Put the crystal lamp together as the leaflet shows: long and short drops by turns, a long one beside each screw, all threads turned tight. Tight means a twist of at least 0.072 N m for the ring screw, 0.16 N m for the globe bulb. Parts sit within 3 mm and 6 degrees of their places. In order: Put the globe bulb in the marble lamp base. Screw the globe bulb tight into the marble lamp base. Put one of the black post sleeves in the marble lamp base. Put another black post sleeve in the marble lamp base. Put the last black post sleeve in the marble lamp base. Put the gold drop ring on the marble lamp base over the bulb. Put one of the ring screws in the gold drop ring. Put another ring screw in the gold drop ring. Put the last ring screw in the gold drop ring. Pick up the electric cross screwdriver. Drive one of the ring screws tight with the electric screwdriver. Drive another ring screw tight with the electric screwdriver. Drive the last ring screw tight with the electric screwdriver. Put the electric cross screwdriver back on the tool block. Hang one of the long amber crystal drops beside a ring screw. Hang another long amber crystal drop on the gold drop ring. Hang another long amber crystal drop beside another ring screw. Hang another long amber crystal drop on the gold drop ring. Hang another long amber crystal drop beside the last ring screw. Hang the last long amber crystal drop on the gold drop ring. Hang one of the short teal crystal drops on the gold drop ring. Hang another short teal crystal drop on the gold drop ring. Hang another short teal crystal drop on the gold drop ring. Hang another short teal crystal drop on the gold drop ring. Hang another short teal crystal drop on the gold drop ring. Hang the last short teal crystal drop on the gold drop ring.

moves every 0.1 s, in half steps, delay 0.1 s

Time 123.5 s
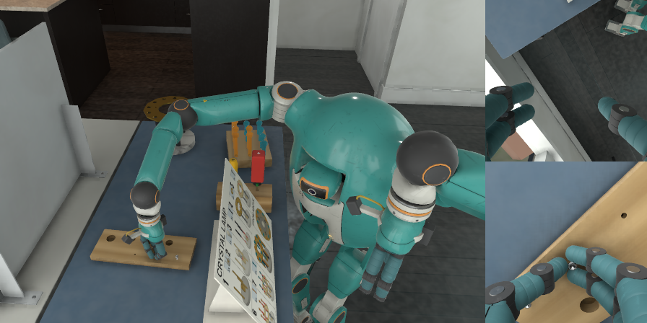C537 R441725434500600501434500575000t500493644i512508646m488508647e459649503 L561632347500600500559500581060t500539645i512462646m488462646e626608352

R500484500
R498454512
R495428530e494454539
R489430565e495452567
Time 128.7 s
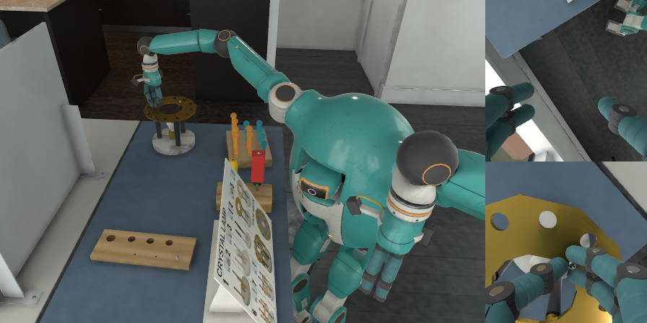C537 R419687593500600500434500575000t500493644i512508646m488508647e491620578 L561632347500600500559500581060t500539645i512462646m488462646e626608352

hold
R500502500
hold
hold
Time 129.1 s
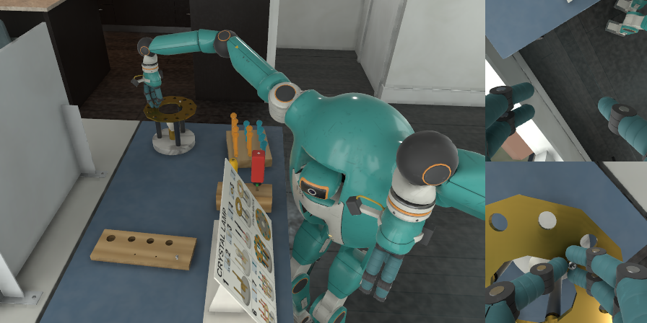C537 R419687593500600500434500575000t500493644i512508646m488508647e491620578 L561632347500600500559500581060t500539645i512462646m488462646e626608352

hold
R502500499
R504500499
hold
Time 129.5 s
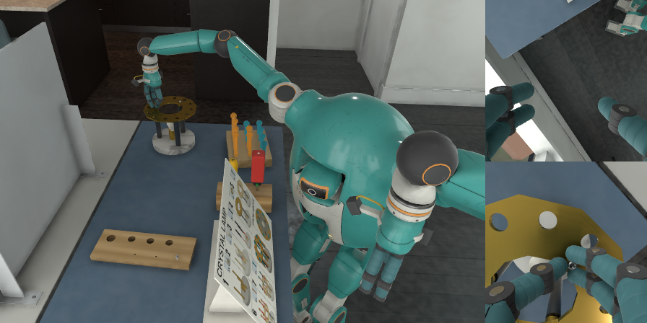C537 R419687592500600500434500575000t500493644i512508646m488508647e491620578 L561632347500600500559500581060t500539645i512462646m488462646e626608352

hold
hold
hold
Ri500503500
hold
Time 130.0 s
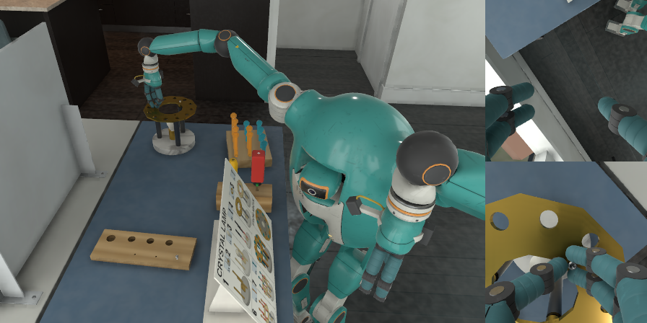C537 R419687592500600500434500575000t500493644i512508646m488508647e492620578 L561632347500600500559500581060t500539645i512462646m488462646e626608352

hold
Ri500503500
Ri500503500
hold
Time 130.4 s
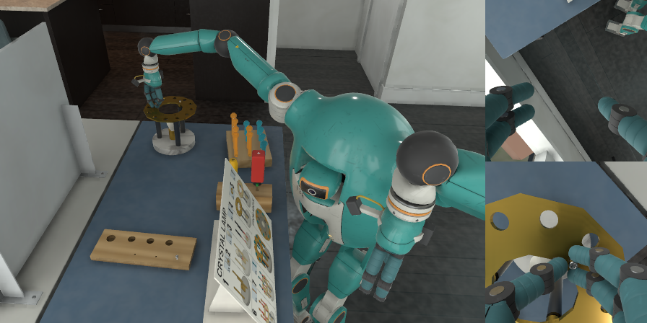C537 R419687592500600500434500575000t500493644i512512646m488508647e492620578 L561632347500600500559500581060t500539645i512462646m488462646e626608352

Ri500503499
Ri500504500
Ri500503500
hold
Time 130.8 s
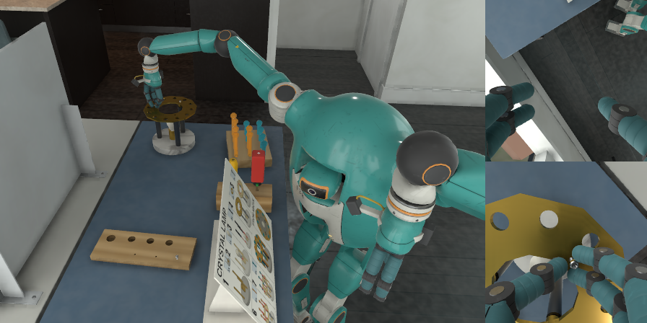C537 R419687592500600500434500575002t500493644i512515646m488508647e491620578 L561632347500600500559500581060t500539645i512462646m488462646e626608352

hold
R502462488t500492501i500498500m500506500
R505428470
R517446435500498500500
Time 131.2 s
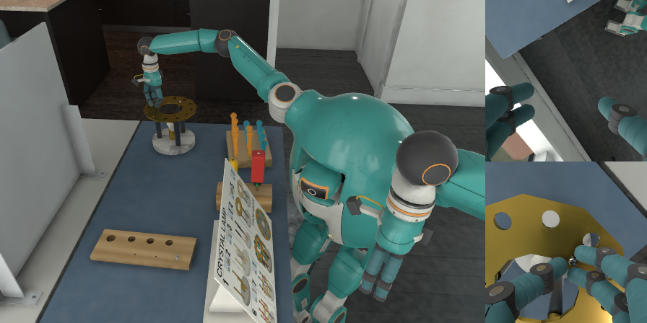C537 R419682590500600500434500575007t500489645i512515646m488510647e493619579 L561632347500600500559500581060t500539645i512462646m488462646e626608352

R524482400500496500500
R526504384500494500500e518498512
R526510382499494498500
R527510381497494499500
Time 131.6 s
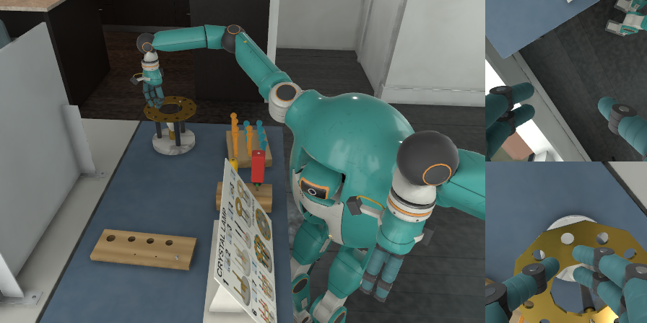C537 R424678569500600501432499573012t500485645i512514646m488514647e497617581 L561632347500600500559500581060t500539645i512462646m488462646e626608352

R527512381497494499500
R527514381498494501500
R527520381500494500500
R528526383499494498500
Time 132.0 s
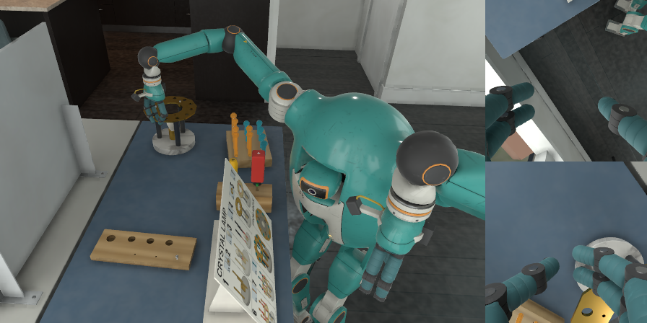C537 R431681543499600501428499570012t500485645i512514646m488514647e494618579 L561632347500600500559500581060t500539645i512462646m488462646e626608352

R526530384497496499500
R526532384498496501500
R526532384500494500500
R527530386499494498500
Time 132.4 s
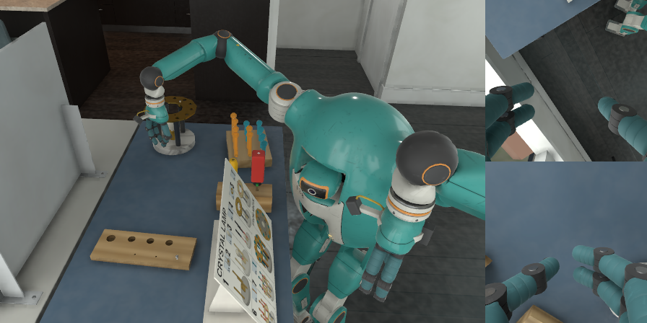C537 R436687517500600501426499567012t500485645i512514646m488514647e483621571 L561632347500600500559500581060t500539645i512462646m488462646e626608352

R527530386497494499500
R526530384498494501500e444522432
R527530386498494501500e445518423
R526530384498494501500
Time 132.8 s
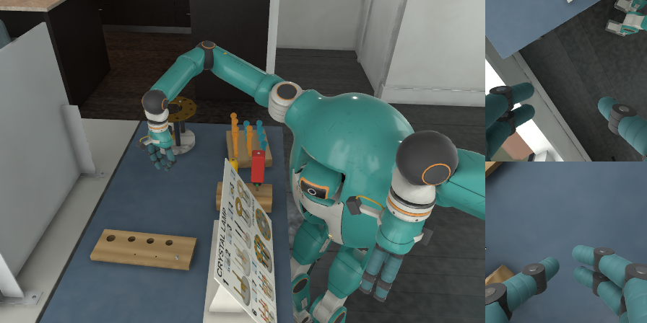C537 R442694492500600501423500564012t500485645i512514646m488514647e470626556 L561632347500600500559500581060t500539645i512462646m488462646e626608352

R527530386500496500500
R529532385500496500500
R527530386498494501500
R527530386498494501500e473526396
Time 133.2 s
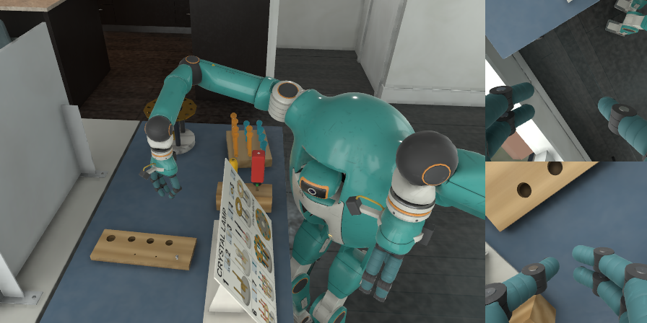C537 R448701466500600501421500561012t500485645i512514646m488514647e460633535 L561632347500600500559500581060t500539645i512462646m488462646e626608352

R527530386498494501500e482524391
R528534387498494501500e489528392
R525542395500494500500e497532398
R518556428e502536426
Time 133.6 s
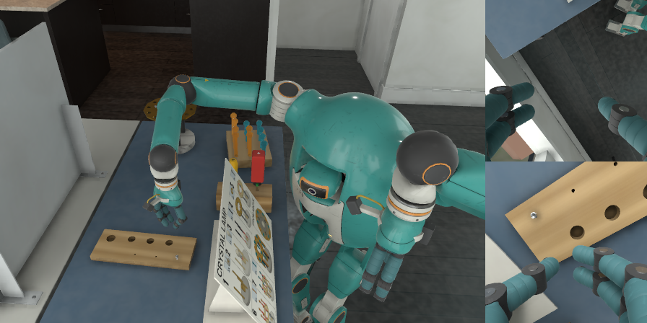C537 R454708441500600501418500557012t500485645i512514646m488514647e458639511 L561632347500600500559500581060t500539645i512462646m488462646e626608352

R509558464
R503544490498500501500
hold
hold
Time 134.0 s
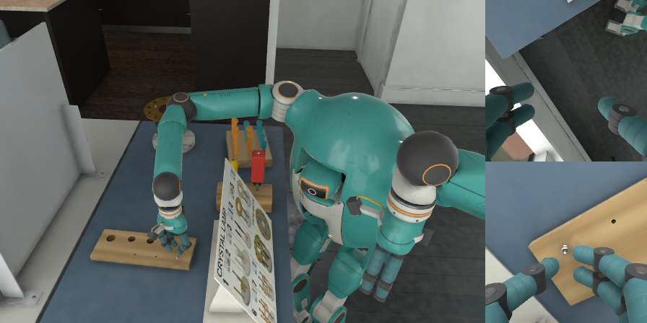C537 R456718434500600501417500556012t500485645i512514646m488514647e458644506 L561632347500600500559500581060t500539645i512462646m488462646e626608352

hold
hold
Rt500508500i500494501m500494500
hold
Ri500495500
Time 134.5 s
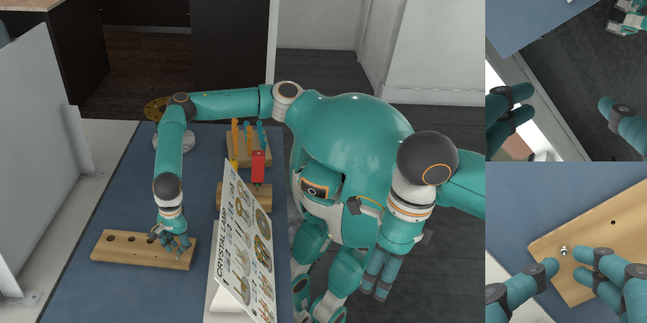C537 R456718434500600500417500556007t500488645i512512647m488512647e458644506 L561632347500600500559500581060t500539645i512462646m488462646e626608352

hold
hold
hold
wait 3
R505512496
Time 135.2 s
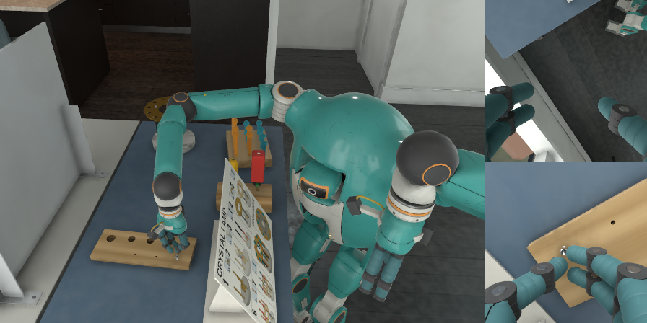C537 R456718434500600500417500556000t500493645i512508646m488508647e458644506 L561632347500600500559500581060t500539645i512462646m488462646e626608352

R509526490
R510532492
R505528496
R500522500
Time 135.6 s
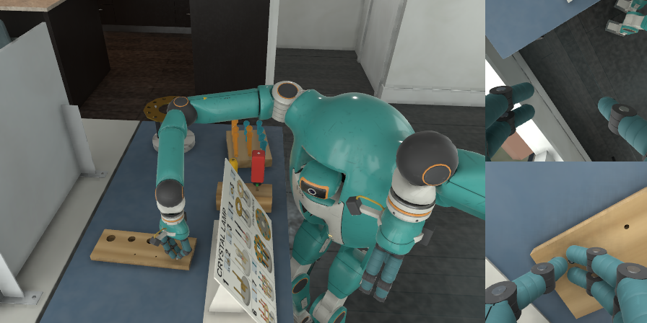C537 R457724432500600500417500556000t500493645i512508646m488508647e459648504 L561632347500600500559500581060t500539645i512462646m488462646e626608352

R500516500
Ri500499500
hold
Rt500500499
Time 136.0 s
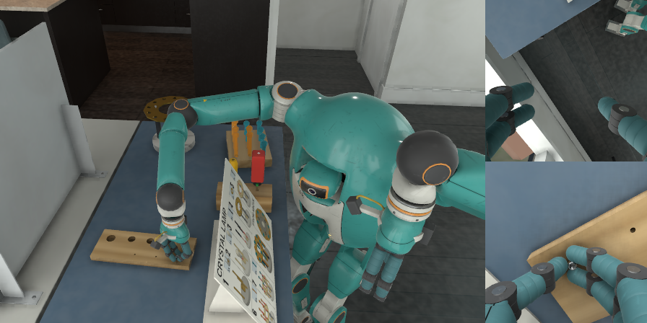C537 R457726432500600500417500556000t500493645i512508647m488508647e459649504 L561632347500600500559500581060t500539645i512462646m488462646e627608352

Rt500499499
hold
Rt500501500
R500498500t500501500
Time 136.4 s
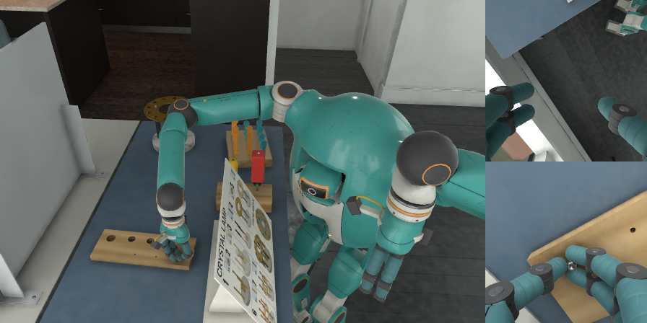C537 R457726432500600500417500556000t500492644i512508646m488508647e459649504 L561632347500600500559500581060t500539645i512462646m488462646e626608352

R500494500
R499484503
R499454513
R497428529
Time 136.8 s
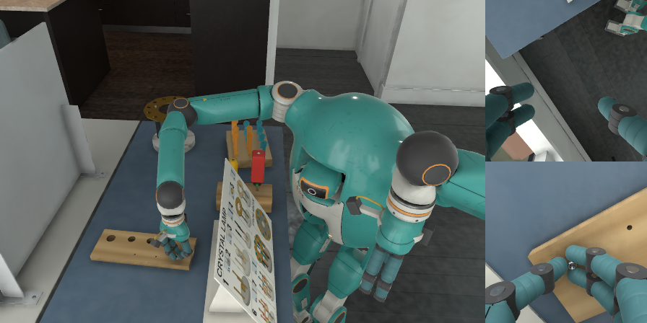C537 R457721433500600500417500556000t500493644i512508647m488508647e458646506 L561632347500600500559500581060t500539645i512462646m488462646e626608352

R491432564e495452569
R488452598e498456598
R485462612e506462610
R486466616
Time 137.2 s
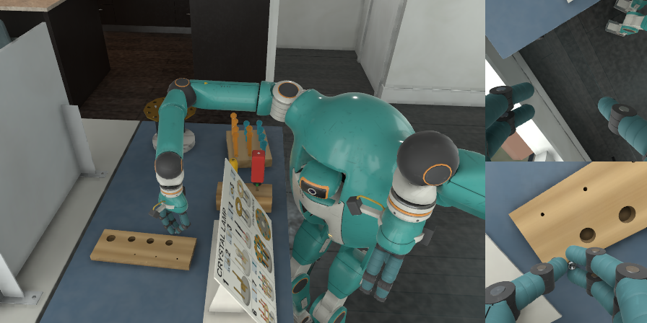C537 R455709452500600500417500556000t500493644i512508647m488508647e458637525 L561632347500600500559500581060t500539645i512462646m488462646e627608352

R486464614
R486466614
R486468616i500501500
R486466616
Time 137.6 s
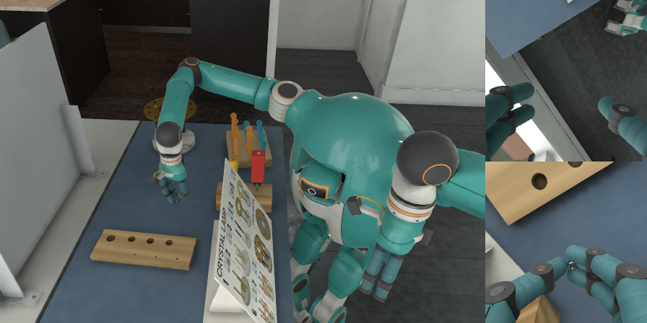C537 R452701478500600500417500556000t500493644i512508647m488508647e466630549 L561632347500600500559500581060t500539645i512462646m488462646e627608352

R487466613
R487468613
R486466614i500499500
R486466614
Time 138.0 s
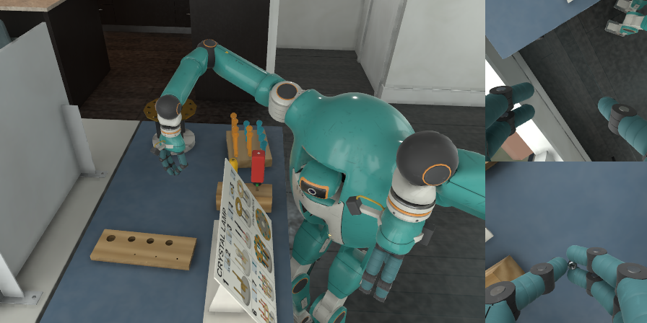C537 R449694503500600500417500556000t500493644i512509647m488508647e480622569 L561632347500600500559500581060t500539645i512462646m488462646e627608352

R486466614
R486468614
R487468611e569484543
R487466613i500499500e564490537
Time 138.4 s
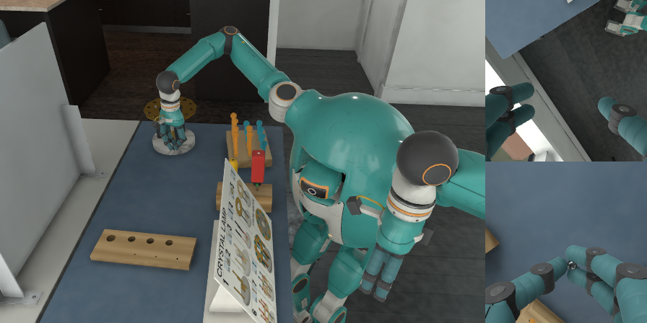C537 R446687528500600500417500556000t500493644i512508647m488508647e497616581 L561632347500600500559500581060t500539645i512462646m488462646e627608352

R486466614e560492530
R486468616502500499500
R486472616
R486476614
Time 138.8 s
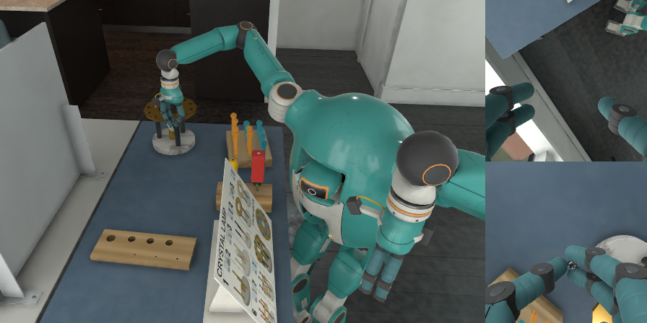C537 R443680553500600499417500556000t500493644i512508647m488508647e509614586 L561632347500600500559500581060t500539645i512462646m488462646e626608352

R486480616i500501500
R488488610e519504510
R492518581
R496546543
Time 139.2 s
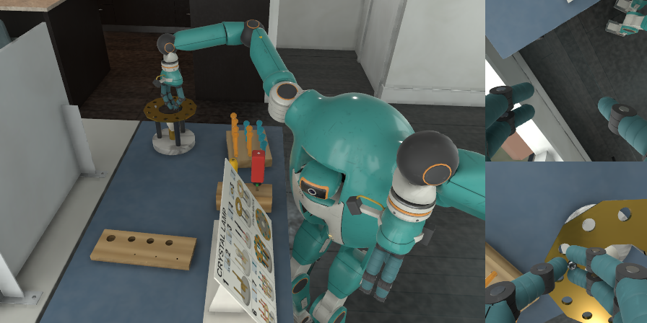C537 R441679575500600499417501556000t500493644i512508647m488508647e514615588 L561631347499600500559500581060t500539645i512462646m488462646e627608352

R498536516
R499512503
hold
hold
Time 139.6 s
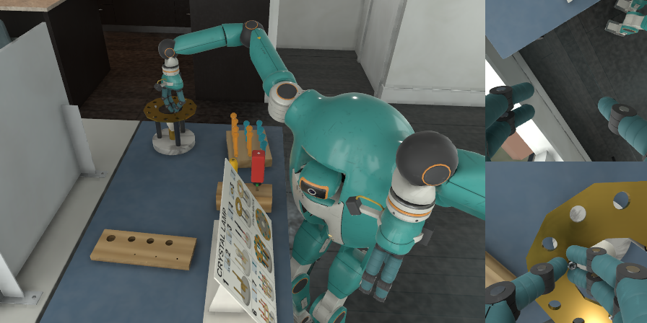C537 R441683577500600500417500556000t500493644i512508647m488508647e513615588 L561632347500600500559500581060t500539645i512462646m488462646e626608352

Ri500499499
hold
hold
R500506500i500499500
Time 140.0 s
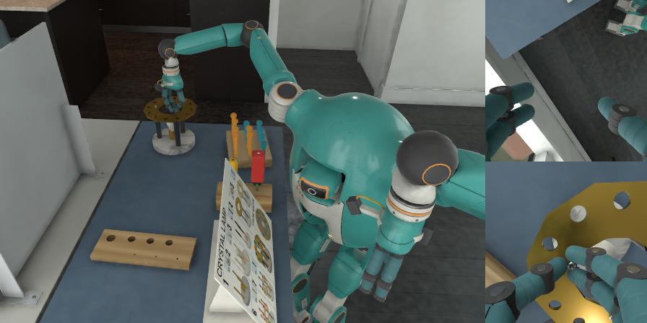C537 R441683577500600500417500556000t500493644i512508646m488508647e513615588 L561632347500600500559500581060t500539645i512462646m488462646e626608352

R499510503
R499508503
R500504500
R500504500
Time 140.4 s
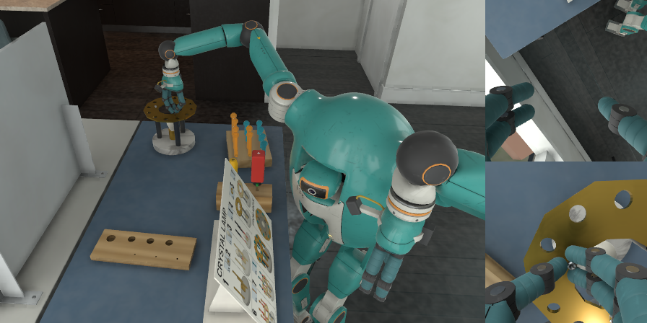C537 R441685578500600500417500556000t500493644i512507646m488508647e513615588 L561632347500600500559500581060t500539645i512462646m488462646e626608352

hold
R500504500t500501500i500500501
Ri500501501
R500504500
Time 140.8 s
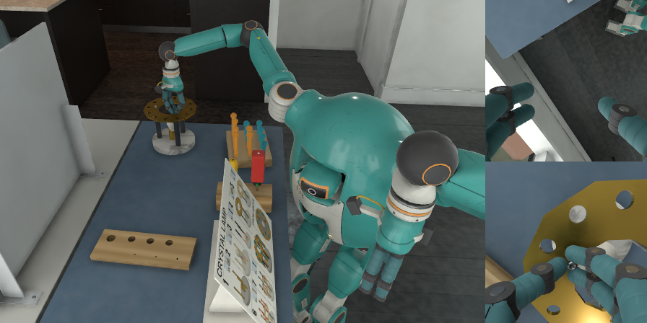C537 R441686578500600500417500556000t500493645i512508647m488508647e513615588 L561632347500600500559500581060t500539645i512462646m488462646e626608352

Ri500501500
hold
hold
R500502500i500500499
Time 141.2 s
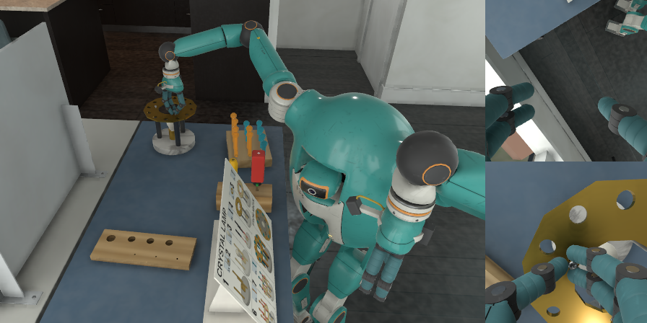C537 R441686578500600500417500556000t500493645i512509647m488508647e513615588 L561632347500600500559500581060t500539645i512462646m488462646e626608352

R500504500t500499500
R500504500i500499499
R500504500i500498499
R500504500
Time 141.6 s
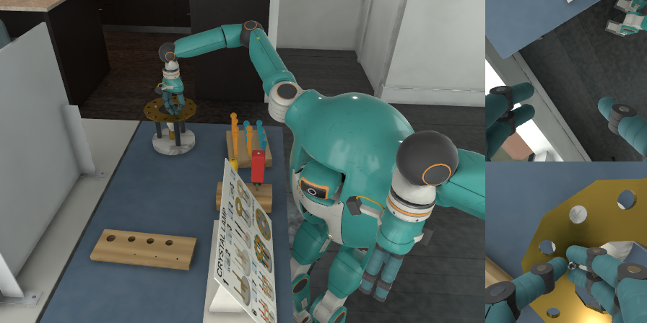C537 R441687578500600500417500556000t500492645i512508646m488508647e513615588 L561632347500600500559500581060t500539645i512462646m488462646e626608352

Ri500498500
hold
Ri500498501
Ri500499501
Ri500500501
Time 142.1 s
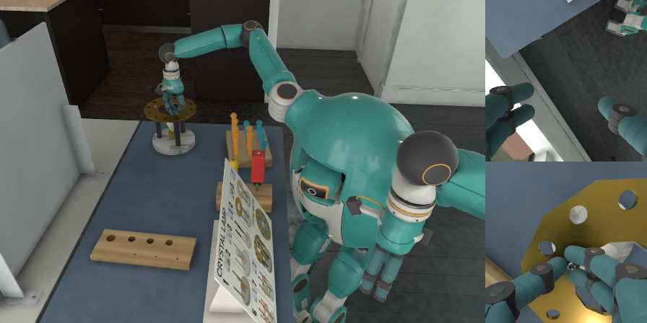C537 R441687578500600500417500556000t500492645i512506647m488508647e513615588 L561632347500600500559500581060t500539645i512462646m488462646e626608352

Ri500502500
Ri500503500
R500498500
R503498501i500503500
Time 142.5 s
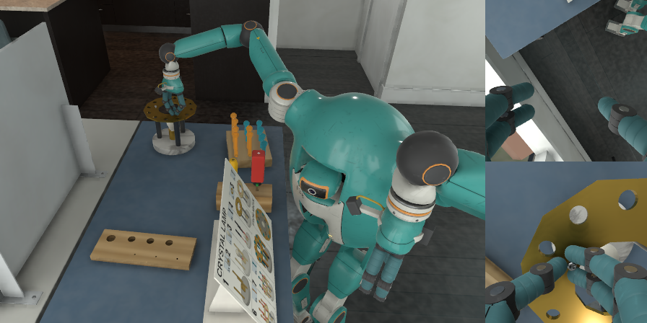C537 R441687578500600500417500556000t500492645i512508647m488508647e513615588 L561632347500600500559500581060t500539645i512462646m488462646e626608352

hold
R501500502i500501499
Ri500499500
R500502500i500498500
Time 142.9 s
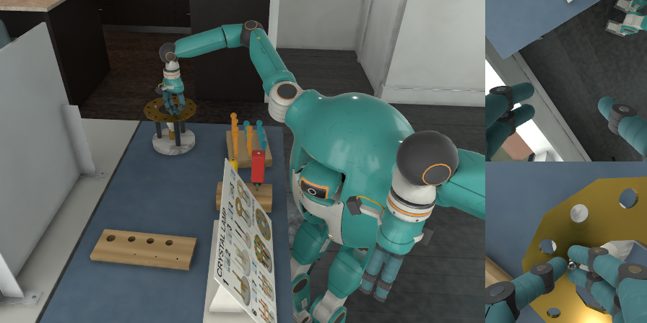C537 R441687578500600500417500556000t500492645i512510647m488508647e513615588 L561632347500600500559500581060t500539645i512462646m488462646e626608352

R500504500
hold
hold
Ri500498499
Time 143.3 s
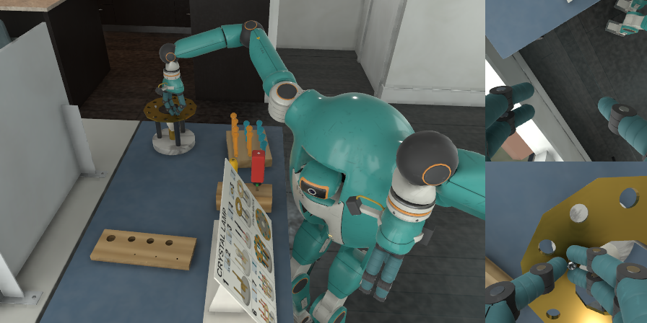C537 R441687578500600500417500556000t500492645i512509647m488508647e513615588 L561632347500600500559500581060t500539645i512462646m488462646e626608352

hold
Ri500498499
hold
Rt500501500i500499500
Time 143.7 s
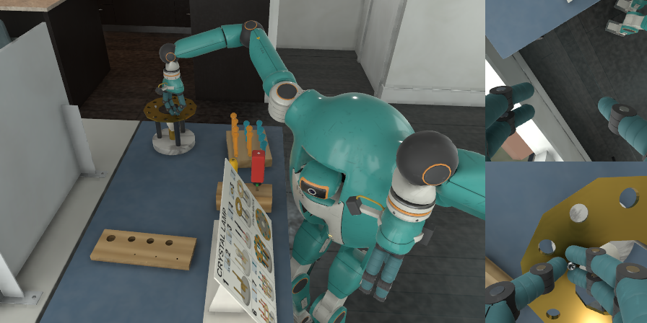C537 R441687578500600500417500556000t500492645i512507646m488508647e513615588 L561632347500600500559500581060t500539645i512462646m488462646e626608352

Rt500502500
R499500498i500500501
Rt500502500i500501501
hold
